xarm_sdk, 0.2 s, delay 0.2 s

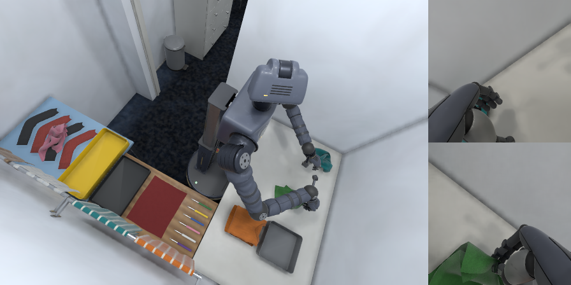R 593 -44 937, -8 0 -100, 99 6 -8, 1, tips 13 37 124, 22 52 126, 4 53 128, -13 47 122, -28 49 110. L 556 210 887, 8 1 -100, -99 -15 -8, 60, tips 15 -9 124, 21 -84 125, 4 -84 125, -12 -85 121, -27 -87 109. Base. Camera 48 -497 2085, -10 38 -92, 85 51 12
right.set_servo_cartesian([592.6, -44.2, 936.5, -175.4, -0.3, 93.5])
right.set_gripper_position(5)
right.move_thumb(12.8, 36.6, 124.0)
right.move_index(21.8, 51.7, 126.0)
right.move_middle(4.1, 52.7, 128.0)
right.move_ring(-13.1, 47.5, 122.0)
right.move_little(-27.6, 49.1, 109.7)
left.set_servo_cartesian([555.7, 210.0, 887.3, -175.2, -0.2, -81.6])
left.set_gripper_position(532)
left.move_thumb(15.1, -9.1, 124.3)
left.move_index(20.8, -84.1, 125.1)
left.move_middle(4.0, -84.3, 125.3)
left.move_ring(-12.3, -85.2, 121.5)
left.move_little(-27.3, -86.9, 109.2)
base.move(0.0, 0.0, 0.0)

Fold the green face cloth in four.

right.set_servo_cartesian([602.0, -43.2, 928.0, -175.1, 0.1, 93.6])
right.set_gripper_position(0)
right.move_thumb(22.6, 81.6, 96.4)
right.move_index(17.9, 24.7, 111.3)
right.move_middle(5.5, 34.3, 117.5)
right.move_ring(-13.0, 47.0, 121.8)
right.move_little(-27.5, 49.5, 109.6)
left.set_servo_cartesian([555.6, 209.9, 887.4, -175.2, -0.2, -81.6])
left.set_gripper_position(531)
left.move_thumb(15.4, -10.0, 124.0)
left.move_index(20.8, -84.0, 124.9)
left.move_middle(4.1, -83.7, 125.3)
left.move_little(-27.1, -86.5, 108.7)
